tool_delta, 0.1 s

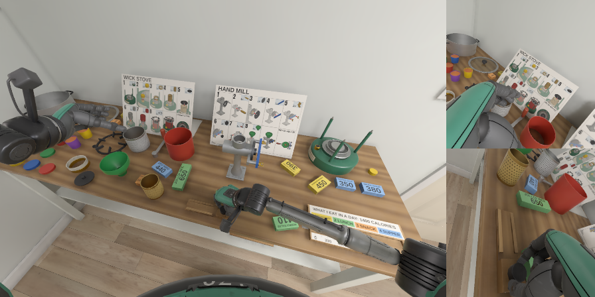R 2 609 280, -1 100 -1, -71 0 70, 12, tips 15 28 124, 15 66 125, 7 44 67, -9 40 59, -21 40 54. L -303 282 387, 58 57 58, 71 1 -71, 96, tips 15 12 123, 21 -106 124, 4 -106 125, -13 -107 122, -28 -104 102. Base. Head 0 46. Camera 648, 0 72 70, 100 0 0

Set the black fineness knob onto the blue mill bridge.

R500500488500500500488t501516495i502484495m500500498r500501498l500501499 L500500500 B500500500
